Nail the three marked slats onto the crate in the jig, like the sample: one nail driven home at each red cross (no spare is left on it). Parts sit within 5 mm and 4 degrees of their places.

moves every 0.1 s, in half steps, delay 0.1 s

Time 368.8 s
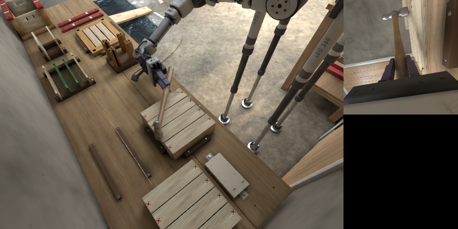C557 R488639367552497415498600495031e523605471

R495530506502500497500
R458686490559500486500
R472628485541500490500
R507448493482500504500e507490510
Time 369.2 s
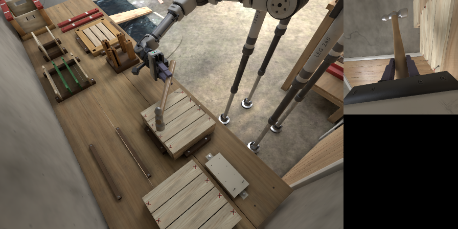C557 R488640368552498415498600496030e523606471

R534350507450502511500e536494543
R533354519447500511500e540508541
R494530508504500498500
R457686488561500487500
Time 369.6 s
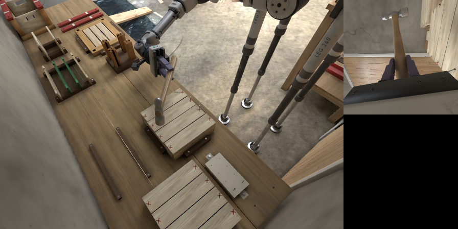C557 R492623369552484416493597477030e527605475

R470628483541500490500
R509448491480500503500e507498507
R535352510451502509500e537498544
R532354521447500511500e538510540
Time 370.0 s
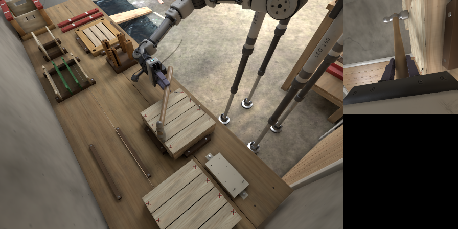C557 R488639367552497415498600495030e523606471

R494532508504500498500e498508496
R458686487561500487500e453492446
R472628485541500490500e466494461
R505456489485500504500e509502509
